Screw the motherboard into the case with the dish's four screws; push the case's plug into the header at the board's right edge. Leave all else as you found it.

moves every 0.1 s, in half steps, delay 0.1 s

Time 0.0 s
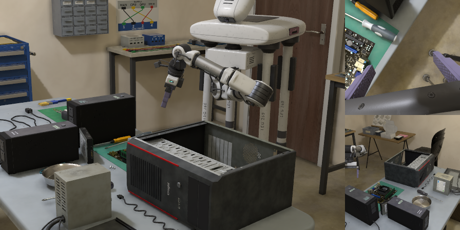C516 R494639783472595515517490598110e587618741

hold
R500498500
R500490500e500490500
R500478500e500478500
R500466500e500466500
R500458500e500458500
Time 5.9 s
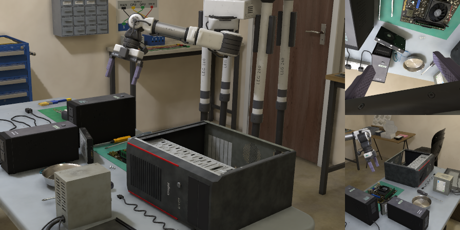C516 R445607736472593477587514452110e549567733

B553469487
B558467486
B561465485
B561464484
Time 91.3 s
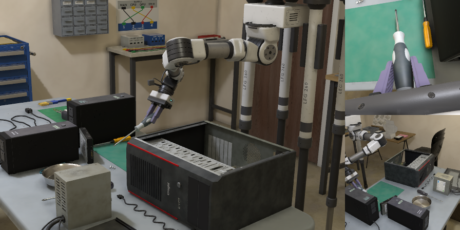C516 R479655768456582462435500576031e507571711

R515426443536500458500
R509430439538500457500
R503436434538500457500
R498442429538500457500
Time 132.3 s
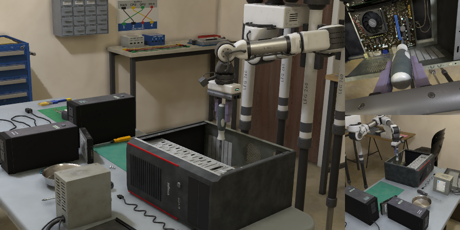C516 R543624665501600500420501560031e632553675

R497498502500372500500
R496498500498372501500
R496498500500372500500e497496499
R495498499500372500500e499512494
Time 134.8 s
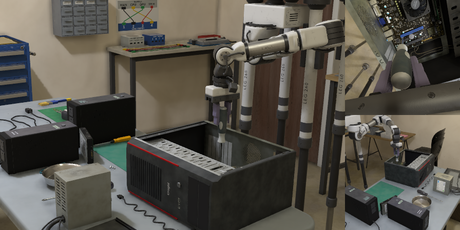C516 R542627665501600500408501461031e631551675

R506516499502630499500
R506516499500628500500
R508516498500628500500
R505516497500628500500
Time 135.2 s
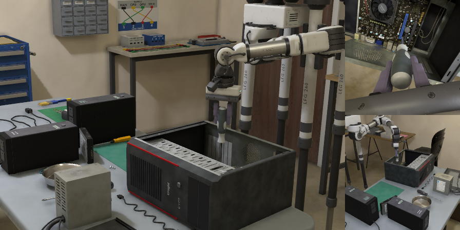C516 R543627665501600500416501555031e633556674

R504516495501630497500
R503516494499628498500
R503516494499628498500
R503516494499628498500
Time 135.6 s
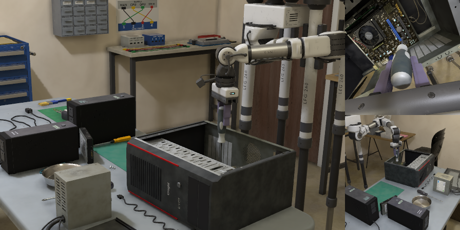C516 R544627664500600499478501598031e634559674

R500516493499630498500
R499516494499628498500
R499516494499628498500
R497516495497628499500
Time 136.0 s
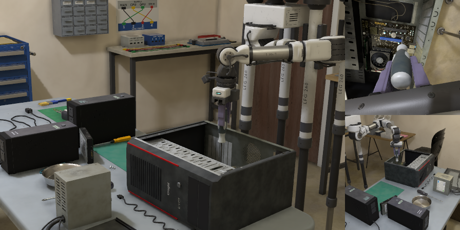C516 R544627663499600500569501573031e634564674

R497516495500630500500
R495516496500630500500
R494516497498630501500
R493516500498628501500
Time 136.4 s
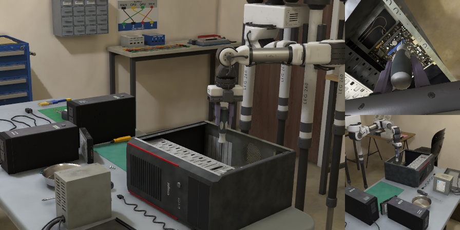C516 R543627663499600501600501505031e634566673

R494516501498630501500
R494516501498630501500
R495516503498624501500
R497516502501582502500
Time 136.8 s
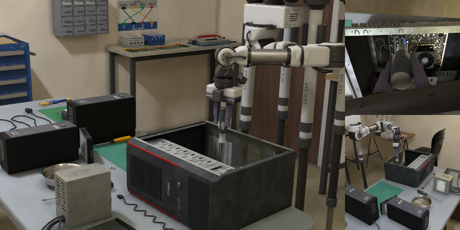C516 R542627663500600501569501427031e633568672

R498516501501538502500
hold
hold
R498504501
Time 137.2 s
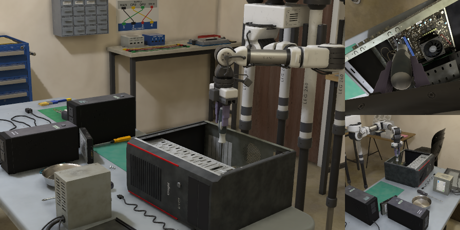C516 R542627663500600501540501408031e633569672

R498494501500498500500
R500488500501462502500
R503484498501420502500
R505488497500396500500
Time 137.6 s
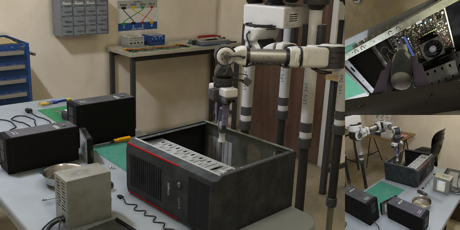C516 R542625663499600501554501416031e633567672

R504496495500390500500
R505500497500390500500e502490503
R505498497501390502500
R504496500501390502500
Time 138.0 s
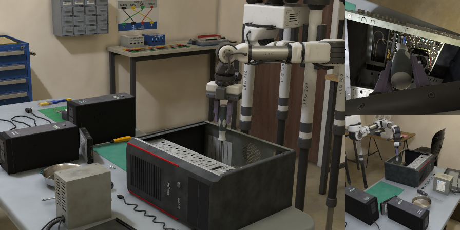C516 R543624662499600500597501475031e634564673

R504498500500390500500
R505498501502390499500
R504498500502390499500
R503498501500390500500
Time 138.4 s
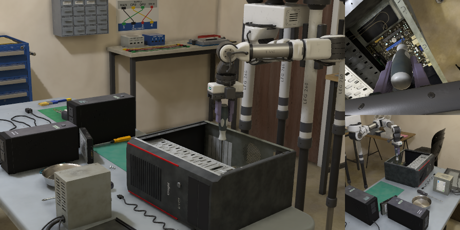C516 R544624662499600500588501548031e635560674

R504500502500398500500
R502500503500432500500
hold
R500498500500494500500
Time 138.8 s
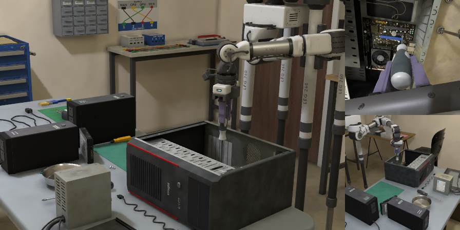C516 R544624663500600499547501588031e634557675

hold
hold
R500476500
R500450500500498500500
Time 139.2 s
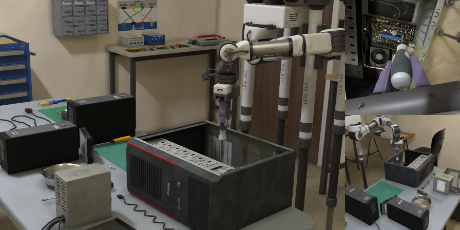C516 R544624663500600499546501589031e634557675

R505436497500484500500
R509442492500466500500
R519462485501436502500
R524484477501412502500
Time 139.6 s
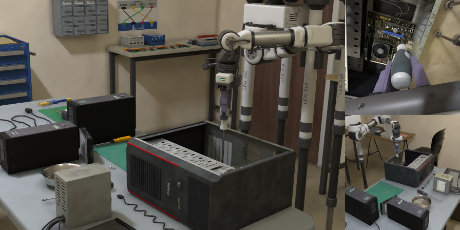C516 R546612662500600499532501595031e636549678

R529496474501396502500e519478521
R529498474500392500500e517486518
R529500474500390500500e519510510
R526500473500390500500e517508509
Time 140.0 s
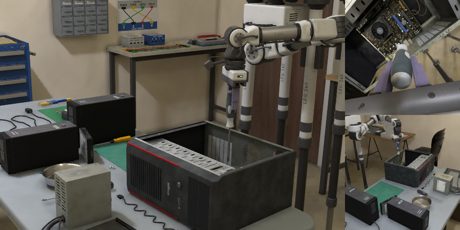C516 R551611657500600500471500596031e639547681

R525500472501390502500
R525498472500390500500e515502510
R525498472500392500500e513506506
R525498472500392500500e509496508
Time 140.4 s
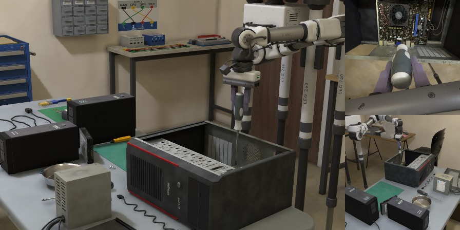C516 R556611652500600500413500550031e641547683

R526498469500390500500e507486512
R524498470500390500500e510506506
R524498470501390502500e507506505
R523498468501390502500e504492507
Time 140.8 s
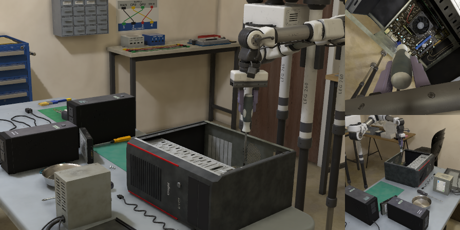C516 R561611646500600500403500477031e643547685

R525498467502390499500e502496503
R525498467502392499500e504508500
R525502467500392500500e504504502
R523508468500396500500
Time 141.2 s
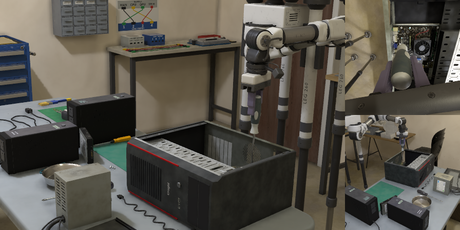C516 R566611639500600501444501417031e644548685

R518526476500416500500
R511546482500442500500
R504556491500470500500
R500550496500488500500
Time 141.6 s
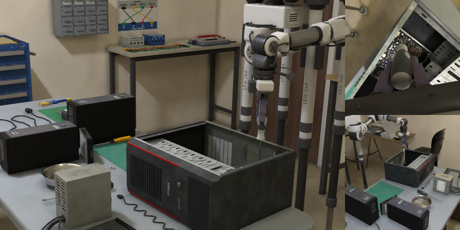C516 R570616634500600501500501400031e644547686

R498530501
R498512501
hold
hold
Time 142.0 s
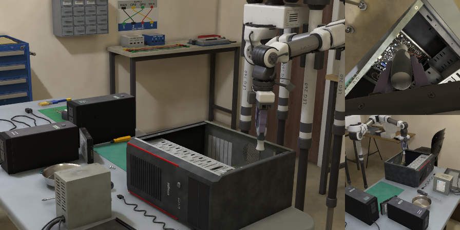C516 R569623634500600501505501400031e644550684

R505506501
R510512501
R510514501
R504512500
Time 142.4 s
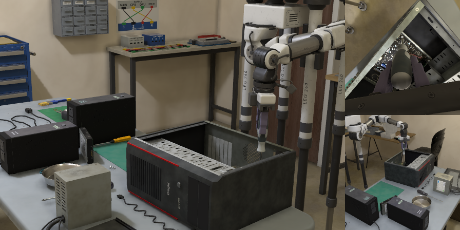C516 R571624634500600501505501400031e645550685

R500510500
R498510501500508500500
R499506503500546500500
R500506504500592500500
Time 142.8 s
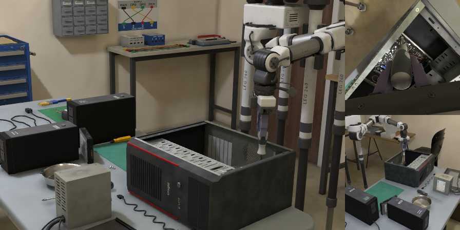C516 R571626634500600501501501400031e645551684

R503506505500620500500
R503506505499626498500
R505506504499626498500
R504506502499626498500
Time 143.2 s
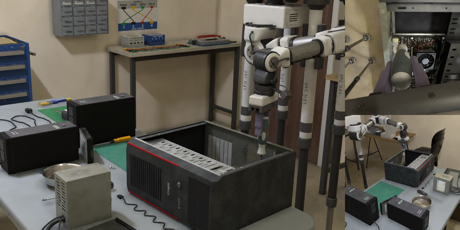C516 R571626635500600500430500429031e646555684

R505506501499626498500
R505506501499626498500
R507506500499626498500
R506506499499626498500
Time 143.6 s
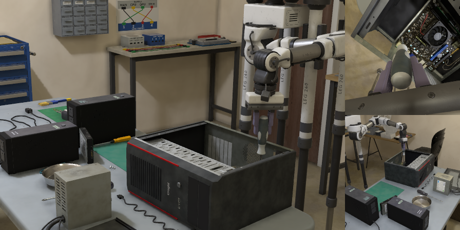C516 R572626636500600500400500506031e648559684

R508506498499626498500e507526500
R507504496499626498500
R506504494499626498500
R504504495499626498500
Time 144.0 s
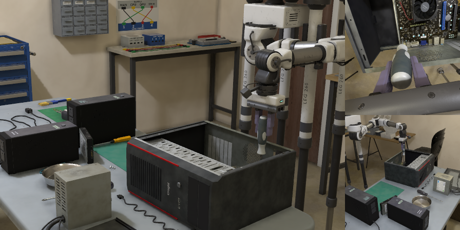C516 R573626635500600500439500579031e649563685

R503504494499626498500
R501504495499626498500
R501504495499628498500
R500504496497628499500
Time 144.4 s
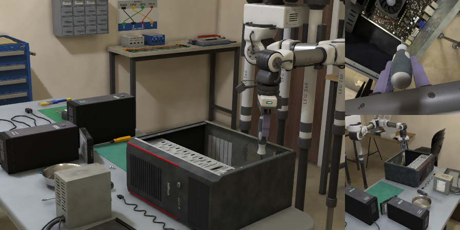C516 R573626634500600500531500595031e649566684

R499504494499626498500
R497504495499626498500
R497504495499626498500
R496504498498626501500
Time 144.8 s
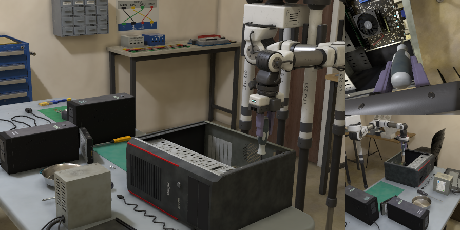C516 R572626633499600500592501539031e649568684

R496504498500626500500
R496504500499626498500
R496504500499626498500
R497504502500620500500
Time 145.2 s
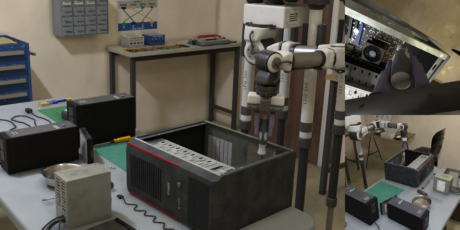C516 R571626633499600500590501456031e648570683

R498504501500580500500
hold
hold
R500504500500502500500
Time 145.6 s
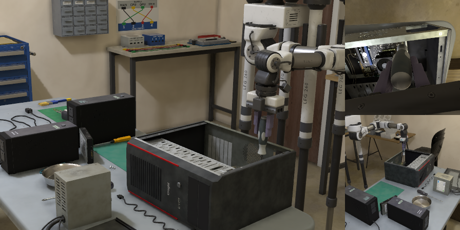C516 R571626633499600501569501428031e648571683

hold
hold
R500498500
R500494500500492500500
R500488500500452500500
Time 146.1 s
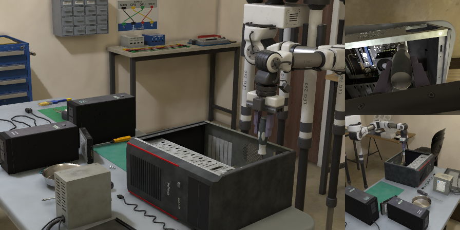C516 R571626633499600501570501429031e648570683

R502486499500406500500
R503490498502380499500
R503496498503374501500e501492502
R504500500501374502500
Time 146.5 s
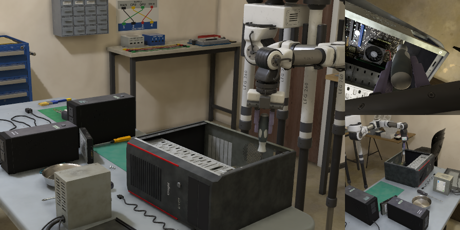C516 R572624633499600500598501482031e648568683

R504500502500372500500
R504498502500372500500
R502498503500374500500
R504500502501374502500
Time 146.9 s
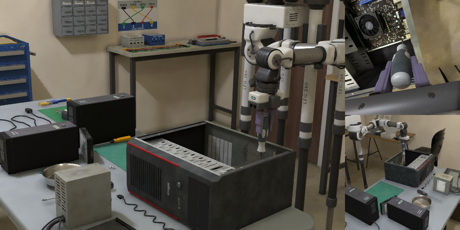C516 R572624633499600499570501572031e649565684

R503500505501374502500e502492503
R500498504501372502500
R499498505500372500500
R498498504500372500500
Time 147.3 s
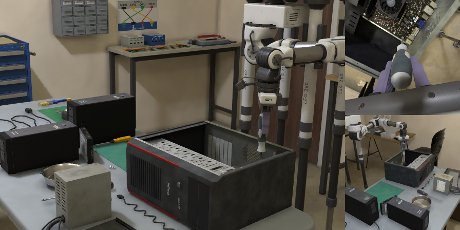C516 R573624634500600499501501600031e649563685

R497500506501374502500
R496500505501374502500
R497498502502372499500
R494498501502372499500e492482498
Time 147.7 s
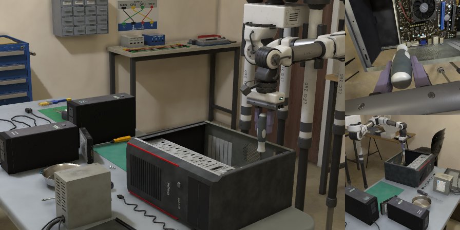C516 R572624635501600500418501557031e648558685

R494500501500372500500
R494500501500374500500
R496498500500374500500
R495498499501374502500
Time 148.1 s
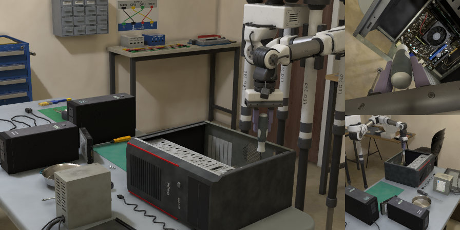C516 R571624635501600501401501484031e647555685

R496498498500372500500e494480501
R495498496500372500500
R495500496500372500500
R498500497500374500500
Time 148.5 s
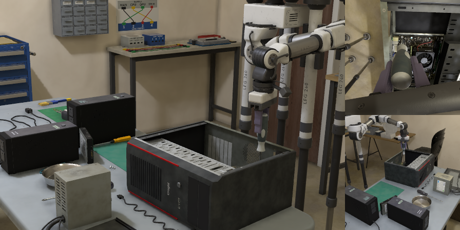C516 R570624635500600501459501409031e644549685

R498498497501382502500
R501498497500422500500
R499498498500466500500
hold
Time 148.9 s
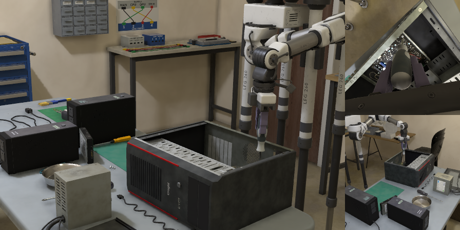C516 R570624634500600501514501401031e642544685

R500500500
R500500500500500500500
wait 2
R504504500
R507508500
R507510500
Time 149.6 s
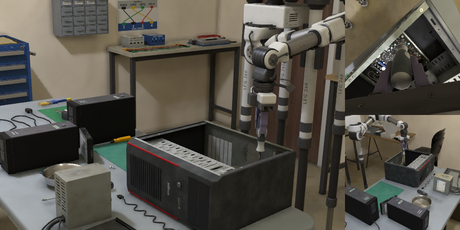C516 R570624634500600501514501401031e642545685

R502510499
R500510500
R500510500500508500500
R501508502500548500500
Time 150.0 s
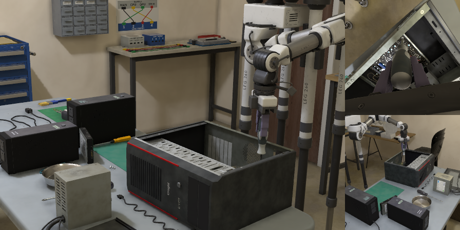C516 R571626634500600501514501401031e643546685

R500508504500592500500
R500508504499620498500
R503508505499626498500e512534497
R505508504500628500500
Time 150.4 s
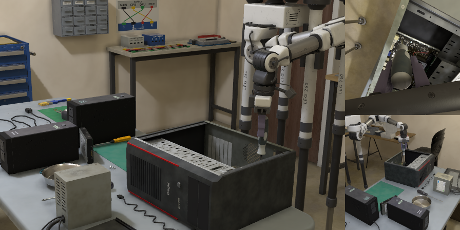C516 R571626635501600501454501411031e645550684

R505508504500628500500
R505508501500628500500
R505508501499628498500
R505508501500628500500
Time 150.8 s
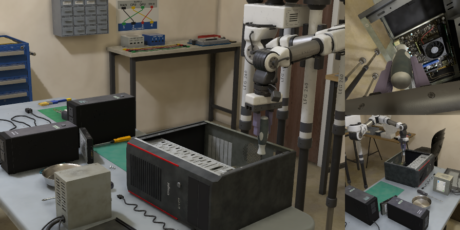C516 R571626635501600500406501467031e646554685

R505508501499628498500
R506508499500628500500
R507508496500628500500
R505508497500628500500
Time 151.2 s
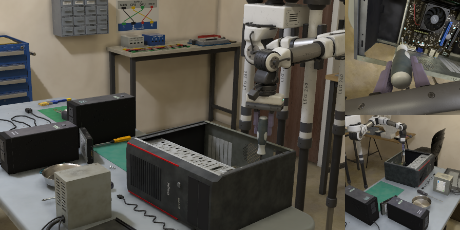C516 R572626635500600499420500560031e649559685

R504508495499628498500
R502508496499628498500
R501506495499628498500
R501506495499628498500
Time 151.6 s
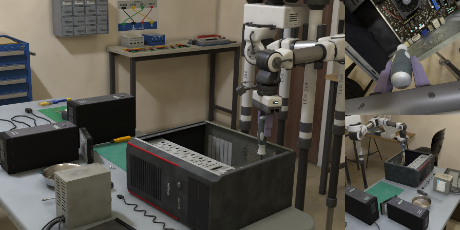C516 R573626635499600499494501600031e649563685

R500506493499628498500
R499506494499628498500
R497506495499628498500
R496506498499628498500
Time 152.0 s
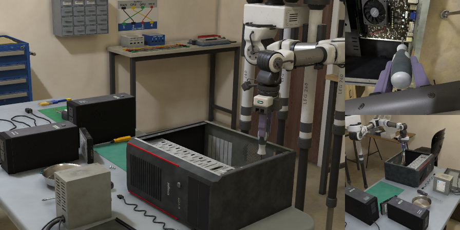C516 R573626634499600500565501576031e649565684

R496506498499628498500
R496506498500628500500
R497506499500628500500
R496506500499628498500
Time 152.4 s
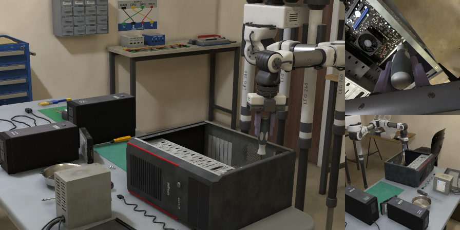C516 R572626633499600501599501489031e648568683

R495506503499620498500
R497500502499580498500
R500494500500526500500
R502488499500460500500
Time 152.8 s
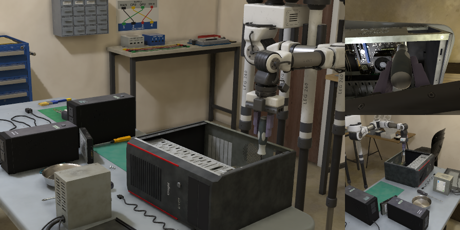C516 R571626634500600501571501430031e648569683

R503486498500408500500
R503490501500380500500
R503496501501374502500
R503498501501374502500
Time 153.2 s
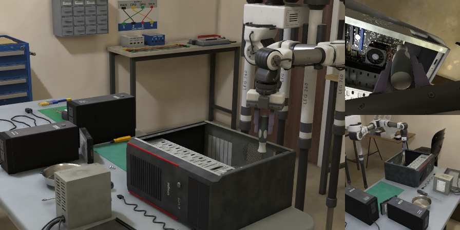C516 R572624633500600500596501474031e648566683

R504500500501374502500
R504500502501374502500e502492503
R504498502502374499500
R502498503502374499500
